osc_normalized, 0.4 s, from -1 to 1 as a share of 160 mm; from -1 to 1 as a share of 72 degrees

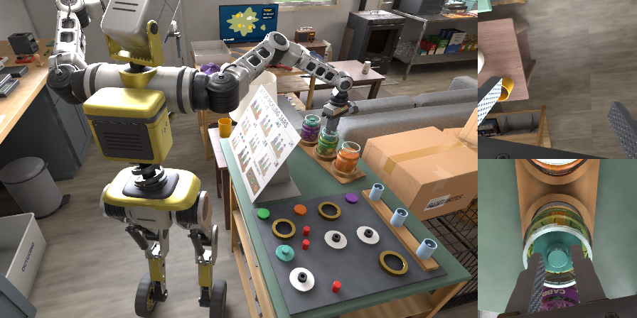R 349 -618 917, 0 0 -100, -71 71 0, 28. L 478 86 1156, 0 0 -100, 0 100 0, 110. Base. Camera -659 -343 1530, 78 8 -62, 11 -99 1

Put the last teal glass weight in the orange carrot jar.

[-0.198, 0.004, 0.139, 0.000, 0.000, 0.000, 0.50, 0.000, 0.000, 0.000, 0.000, 0.000, 0.000, -1.00, 0.000, 0.000, 0.000]
